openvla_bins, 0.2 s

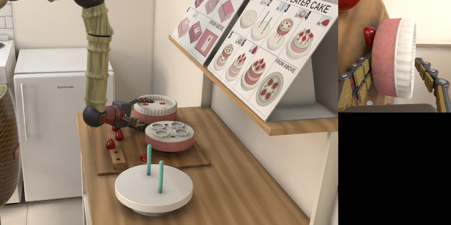R -89 1 1719, 59 -3 81, 20 -96 -18, 80. Base. Camera 1611, 4 -92 -38

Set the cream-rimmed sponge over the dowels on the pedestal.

128 124 126 135 129 125 154 128 128 128
